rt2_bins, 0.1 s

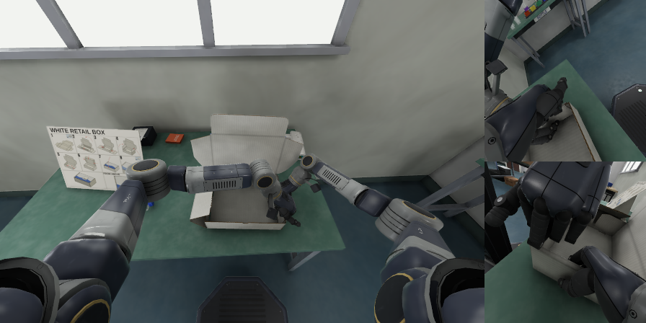R 426 -160 793, -35 0 -94, -8 100 3, 3, tips 15 39 124, 21 57 125, 5 57 122, -12 58 120, -28 58 109. L 354 -132 865, -11 17 -98, 0 98 17, 0, tips 54 -100 77, 23 -48 60, 5 -52 81, -12 -46 58, -29 -46 56. Base. Head 0 48. Camera 112 -1 1451, 67 0 -75, 0 -100 0

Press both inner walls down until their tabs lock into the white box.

0 128 128 128 128 128 128 255 128 128 128 128 128 128 128 128 128 128 128 128 128 128 128 128 128 128 128 128 128 255 128 128 128 128 128 128 128 128 127 128 128 128 128 128 128 128 128 128 128 128
